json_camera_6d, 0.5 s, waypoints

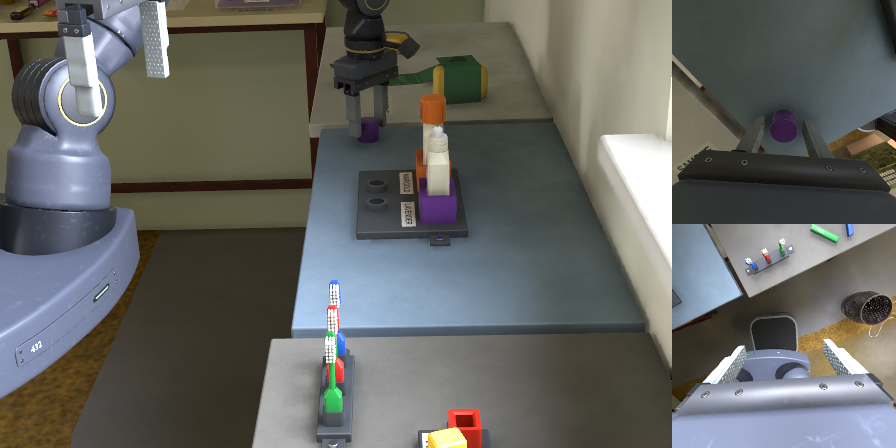R -196 -131 981, 4 91 42, -35 40 -84, 110. L 54 -168 1786, 4 91 42, -68 33 -66, 54. Camera 625, -4 -91 -42
{"right": {"position": [-0.196, -0.131, 0.981], "rotation": [0.934, 0.115, -0.338, -0.355, 0.404, -0.843], "gripper": 0.110}, "left": {"position": [0.054, -0.168, 1.786], "rotation": [0.735, 0.257, -0.627, -0.677, 0.332, -0.657], "gripper": 0.054}}

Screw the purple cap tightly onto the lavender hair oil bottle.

{"right": {"position": [-0.196, -0.131, 0.982], "rotation": [0.935, 0.115, -0.336, -0.353, 0.404, -0.844], "gripper": 0.110}, "left": {"position": [0.054, -0.172, 1.784], "rotation": [0.752, 0.249, -0.611, -0.658, 0.337, -0.673], "gripper": 0.032}}
